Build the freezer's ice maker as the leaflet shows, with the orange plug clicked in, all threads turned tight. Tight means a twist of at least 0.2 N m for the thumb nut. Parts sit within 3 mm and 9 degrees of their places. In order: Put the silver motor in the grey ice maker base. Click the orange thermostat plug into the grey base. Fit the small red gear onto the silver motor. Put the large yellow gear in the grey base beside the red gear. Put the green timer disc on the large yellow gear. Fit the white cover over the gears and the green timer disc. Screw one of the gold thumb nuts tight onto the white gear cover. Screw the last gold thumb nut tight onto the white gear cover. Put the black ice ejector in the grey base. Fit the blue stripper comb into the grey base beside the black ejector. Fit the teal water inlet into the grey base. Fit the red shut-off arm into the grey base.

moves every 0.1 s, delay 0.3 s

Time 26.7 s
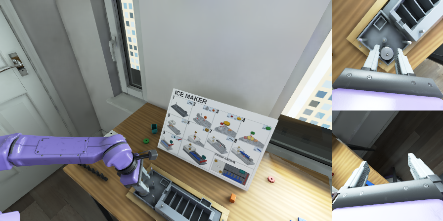C539 R646606241535593512531500405094e603575157 L479643320532595502503501400039e382571299

L569503497504475502496
L570505495501475499500
L571506493499476497500
L571507492495476496500
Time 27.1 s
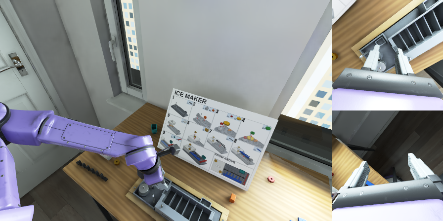C539 R646606241535593512531500405094e602575157 L497640320524596514527507404039e404559315

L570507491493476496500
L569507491490476498500
L568507491489475502500
L568507491487475506500
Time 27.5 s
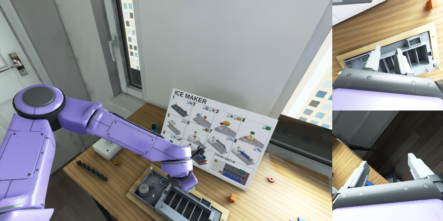C539 R646606241535593512531500405094e602575157 L519642318522596517551504414035e430559323

L567508491487475510500
L565509491487476512500
L556513492489479512500
L542519493492484509500
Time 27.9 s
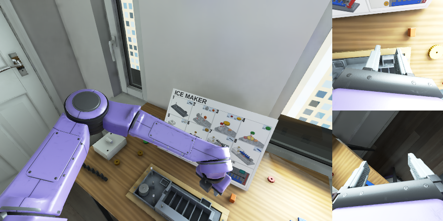C539 R646606241535593512531500405094e602575157 L541644315513599510573497431035e455564323

L525519496495490506500
L512514499
hold
hold
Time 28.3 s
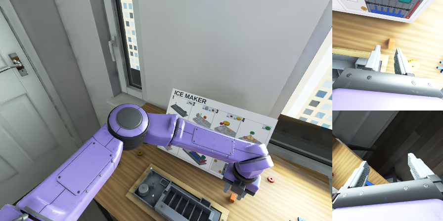C539 R646606241535593512531500405094e602575157 L556649312500600501585500447035e475571316

hold
hold
hold
hold
L499500501
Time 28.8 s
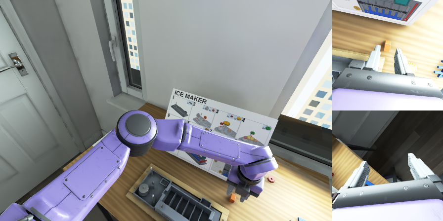C539 R646606241535593512531500405094e602575157 L557651312500600500586501448035e477572315

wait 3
L499508500
L499516500500501499500
L499521500
L500521500
L500514500500501500500
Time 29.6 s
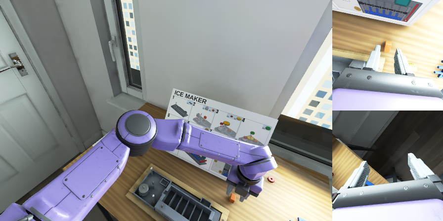C539 R646606241535593512531500405094e602575157 L557652312500600500586501448035e477573315

hold
L500502500
hold
hold
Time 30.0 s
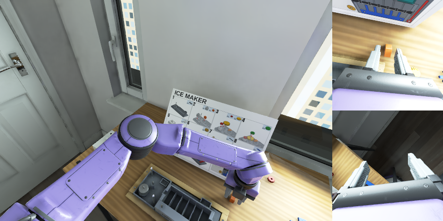C539 R646606241535593512531500405094e602575157 L557658312500600500585500447035e477576315

L500500500500500500464
hold
hold
hold
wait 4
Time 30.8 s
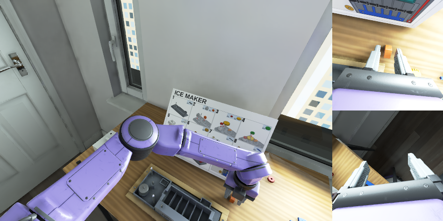C539 R646606241535593512531500405094e602575157 L557658312500600500585500447035e477576315

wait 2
L497487501500499499500
L493474502500495498500
L480468506502486495500
L466472510503475492500
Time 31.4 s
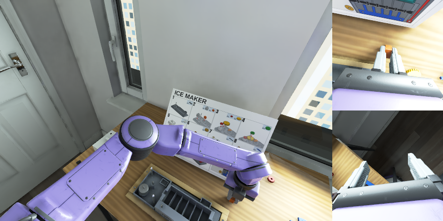C539 R646606241535593512531500405094e602575157 L557658312500600500585500447015e477576315

L454481513504467490500
L448487514503463489500
L446491514502461490500
L444493514500461491500
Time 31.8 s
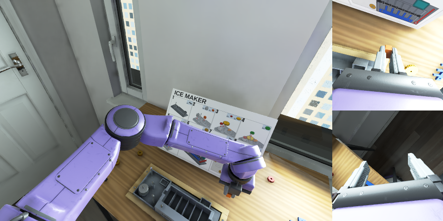C539 R646606241535593512531500405094e602575157 L548649315507600504594495466015e464570321

L443493514498460494500
L442493515496460496500
L441494514495460499500
L441494514493460501500
